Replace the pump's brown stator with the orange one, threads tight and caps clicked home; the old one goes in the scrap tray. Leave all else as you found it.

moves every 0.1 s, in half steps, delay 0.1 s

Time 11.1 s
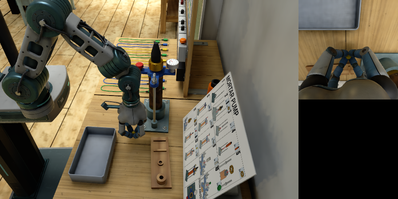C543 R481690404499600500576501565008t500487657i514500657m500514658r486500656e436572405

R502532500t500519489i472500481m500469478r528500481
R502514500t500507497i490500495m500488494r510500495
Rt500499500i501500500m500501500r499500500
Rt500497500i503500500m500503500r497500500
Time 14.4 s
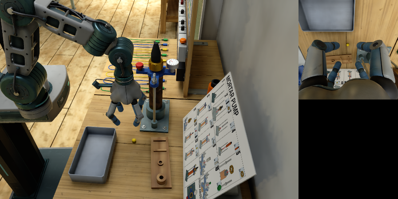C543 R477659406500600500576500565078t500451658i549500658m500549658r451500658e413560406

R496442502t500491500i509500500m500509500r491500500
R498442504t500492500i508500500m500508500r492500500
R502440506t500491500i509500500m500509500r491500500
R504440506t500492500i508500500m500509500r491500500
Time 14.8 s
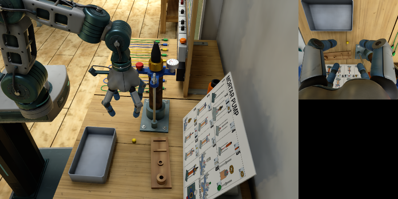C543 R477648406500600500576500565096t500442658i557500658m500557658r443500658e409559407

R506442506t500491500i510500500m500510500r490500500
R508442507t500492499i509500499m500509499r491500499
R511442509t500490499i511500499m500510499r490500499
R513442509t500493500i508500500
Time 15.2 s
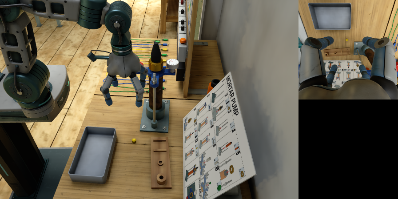C543 R478635408500600500576500565118t500431657i568500658m500568658r432500658e407559408

R515446509i505500500m500505500r495500500
R515454509
R514480507
R508516505
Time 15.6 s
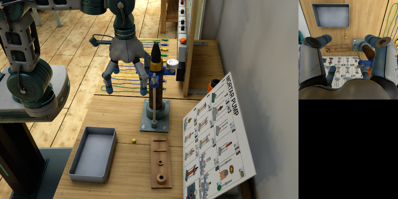C543 R481625409500600500576500565130t500425658i574500657m500574657r426500658e409559409

R504538500
R500540500
R500530500
hold
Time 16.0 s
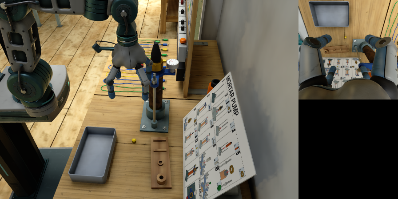C543 R482632410500600500576500565130t500425658i574500657m500575657r425500658e410559409

hold
hold
R505500490
R513500481e513506489
R526500478
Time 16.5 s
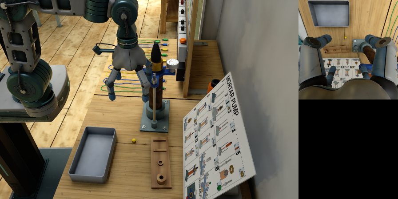C543 R482633408500600500576500565130t500425658i574500657m500575657r425500658e412559408

R533500484
R540500499
R539500511
R530500524m500504500
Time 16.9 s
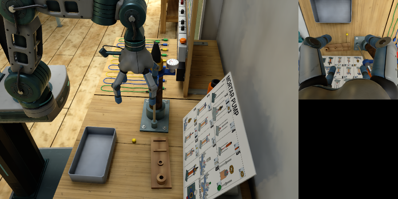C543 R488632406499600500576500565127t500425658i574500657m500572658r425500658e417561408

R520500535
R505500540m500507499
R491500541m500507499
R476500532m500507499
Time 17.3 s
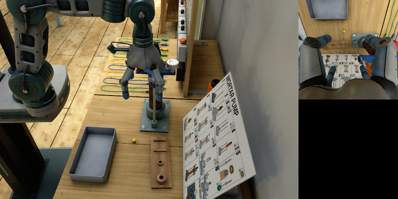C543 R493632413500600500576500565128t500425658i574500657m500572658r425500658e420561411

R464500522m500506499
R460498505m500503499
R460498491m500500499
R467498478m500497500
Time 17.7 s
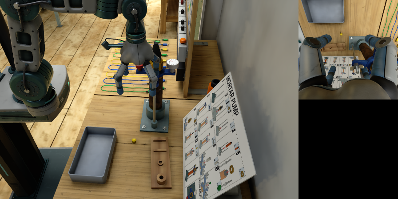C543 R486632416500600500576500565137t500425658i574500657m500581656r425500658e413559410

R478498466m500494501
R493500459m500492502
R509500459m500491502
R525500464m500489502
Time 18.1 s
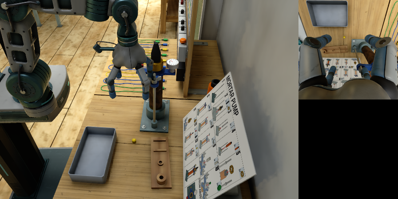C543 R482632411500600500575500566137t500425658i574500657m500581656r425500658e411559408

R538502471m500492501
R543500491m500494501
R540500509
R533500522m500502500
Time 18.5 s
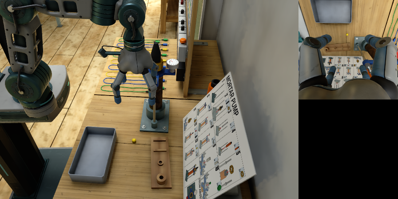C543 R488632406499600501575500566125t500425658i574500657m500569658r425500658e417560408

R524500532m500505499
R509500539m500507499
R495500542m500510499
R479500537m500511499
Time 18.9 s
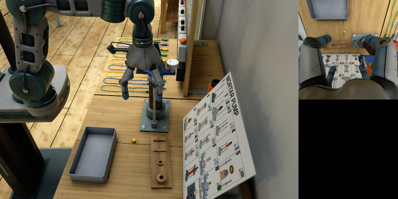C543 R493632412500600500577500564123t500425658i574500657m500568658r425500658e420561411

R466500530m500509499
R459500511m500506499
R458498493
R467498478m500499500
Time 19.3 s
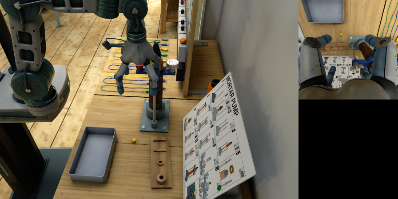C543 R487632417500600500576500565135t500425658i574500657m500579657r425500658e415560411

R476498468m500496501
R491500461m500493501
R505500458m500492501
R521500463m500490502
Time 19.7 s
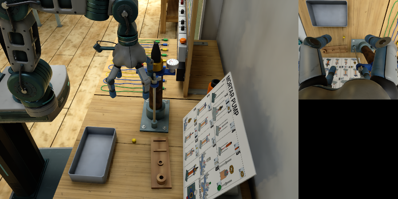C543 R482632411500600500576500566138t500425658i574500657m500582656r425500658e410559409

R536500464m500489502
R544502479
R542500505m500501500
R534500524
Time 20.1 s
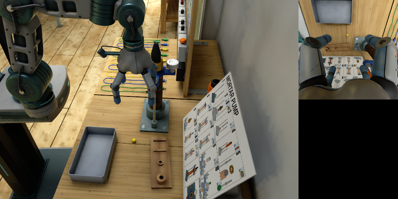C543 R487632405499600501575500566125t500425658i574500657m500570658r425500658e416560408

R528500532m500506499
R511500539m500507499
R497500542m500508499
R481498537m500508499
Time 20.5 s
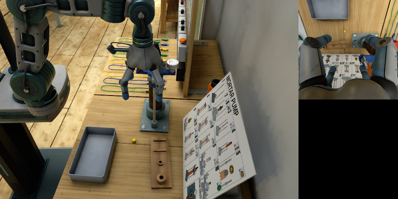C543 R493632412500600500576500565126t500425658i574500657m500570658r425500658e421561411

R470498528m500507499
R461500515m500505499
R458500497e463496485
R463498481m500499500
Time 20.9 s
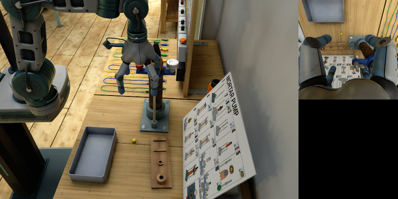C543 R488632417500600500576500565135t500425658i574500657m500579657r425500658e416560412

R472498470m500496501
R488500463m500494501
R501500460m500492502
R517500461m500491502
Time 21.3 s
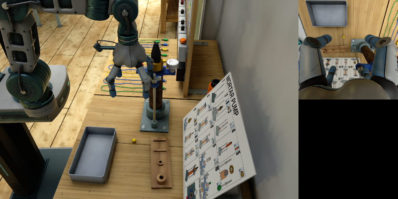C543 R482632412500600500576500565138t500425658i574500657m500582656r425500658e410559409

R533500464m500489502
R544502475m500492501
R544502497m500498500
R537500519
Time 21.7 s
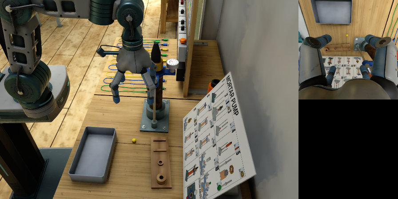C543 R487632405499600501575500566126t500425658i574500657m500570658r425500658e415560408

R530500528m500504500
R516500537m500506499
R501500542m500508499
R485500541m500510499
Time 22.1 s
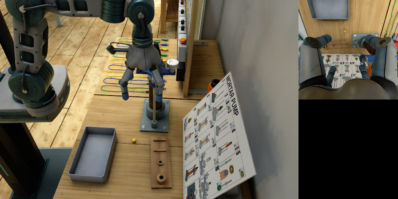C543 R493632410500600500576500565123t500425658i574500657m500567658r425500658e421561410

R472500534m500509499
R463498518m500507499
R460498501
R463500485
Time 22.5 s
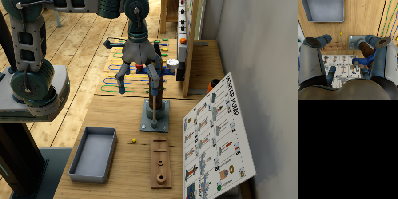C543 R488632417500600500576500565134t500425658i574500657m500578657r425500658e416560411

R470500472m500497500
R482498463m500494501
R497498460m500492501
R513500461m500490502
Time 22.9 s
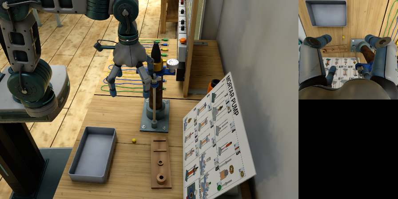C543 R482632412500600500576500565138t500425658i574500657m500583656r425500658e410559409

R529500462m500489502
R542502469m500490502
R545504491m500497501
R539500517m500501500
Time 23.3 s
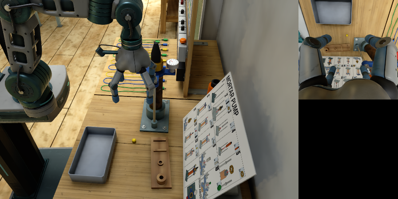C543 R488632405500600501575500566127t500425658i574500657m500571658r425500658e417560408

R530498528m500503500
R518500535m500503499
R503500538
R492500536
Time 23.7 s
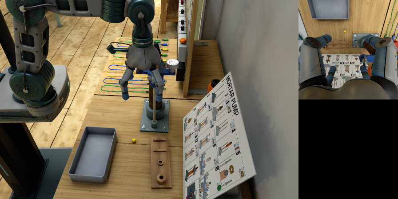C543 R493632411500600500576500565129t500425658i574500657m500573658r425500658e421561411

R486498525m500501500
R489498513
hold
hold
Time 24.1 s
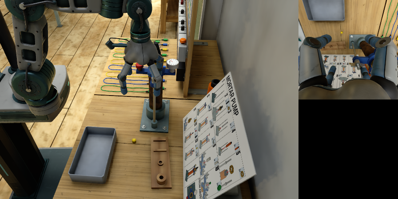C543 R491632416500600500576500565130t500425658i574500657m500574657r425500658e419560412

hold
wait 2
R500502498
hold
hold
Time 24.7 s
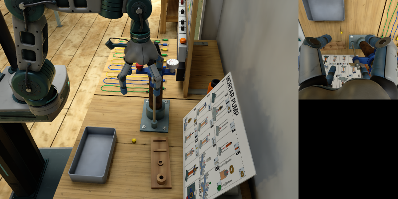C543 R491632416500600500576500565130t500425658i574500657m500575657r425500658e419560412

hold
R506500504t500505500i495500500m500495500r505500500
R512502507t500511500i489500500m500489500r511500500
R516502507t500512500i488500500m500488500r512500500
R516502507t500503500i495500500m500495500r505500500
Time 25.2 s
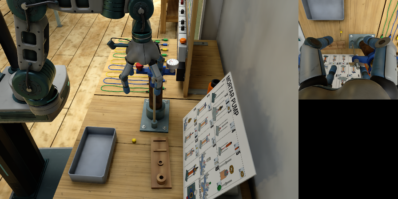C543 R492632417500600500576500565116t500433658i568500657m500568657r432500658e420561412

R514502507t500509500i485500500m500485500r515500500
R512502507t500510500i490500500m500490500r509500500
R512500507t500512500i489500500m500489500r511500500
R510500507t500504499i494500499m500494499r506500499
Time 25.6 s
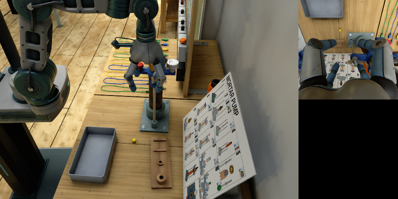C543 R496632418500600500576500565090t500446658i554500658m500554658r445500658e424561413

R509502509t500509498i484500497m500484497r517500497
R509502509t500510500i491500500m500491500r509500500
R509502509t500505501i498500501m500498501r502500501
R508502507t500505500i494500500m500494500r506500500
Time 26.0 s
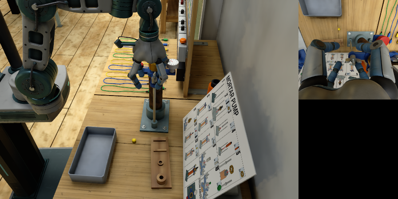C543 R497633420500600500576500565069t500455657i543500656m500543656r457500657e426562414

R508500507t500504500i497500500m500497500r504500500
R508500507t500510500i491500500m500490500r510500500
R507502509r506500500
R508502507t500504499i493500499m500493499r507500499
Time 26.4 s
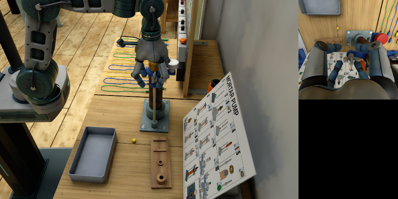C543 R499633421500600500576500565053t500464657i537500657m500536657r464500657e428562415

R508500507t500504500i497500500m500497500r503500500
R506500504t500510501i491500501m500491501r509500501
R506502504t500503499i496500499m500496499r504500499
R506502504t500508496i486500495m500486495r514500495
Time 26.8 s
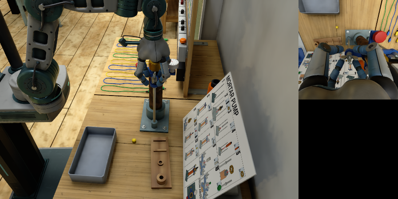C543 R501633423500600500576500565039t500471657i530500657m500529657r471500657e429563416

R504500504t500505500i496500500m500496500r505500500e504506496
R504500502t500501502i499500502m500499502r501500502
Rt500500502i501500503m500501503r499500503
R500500502t500501500i499500500m500499500r501500500
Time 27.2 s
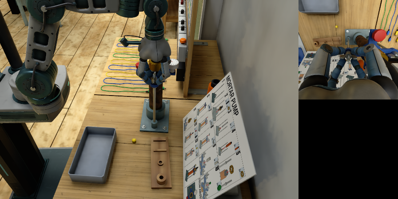C543 R501633423500600500576500565032t500474657i525500657m500525657r475500657e430564416

Rt500509496i488500494m500487494r513500494
Rt500502500i497500499m500497499r503500499
Rt500505498i491500497m500492497r509500497
Rt500500502i502500503m500506503r494500503
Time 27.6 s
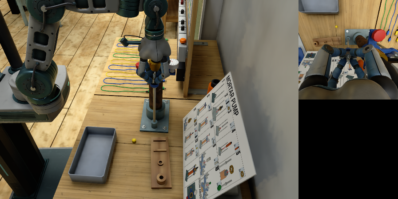C543 R501633423500600500576500565021t500479656i519500655m500518655r482500655e430563416

R500500500t500501502i501500503
Rt500501502i506500502
Rt500504501m500503501
Rt500505500
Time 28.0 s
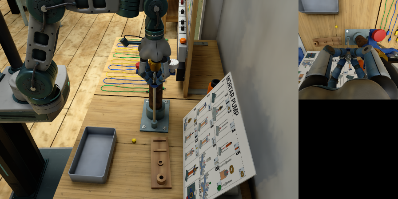C543 R501633423500600500576500565024t500480658i522500657m500523657r477500657e430564416

Rt500506500
Rt500505497i493500497m500493497r507500497
Rt500511493i483500492m500483492r517500492
Rt500516490i475500487m500475487r525500487
Rt500516490
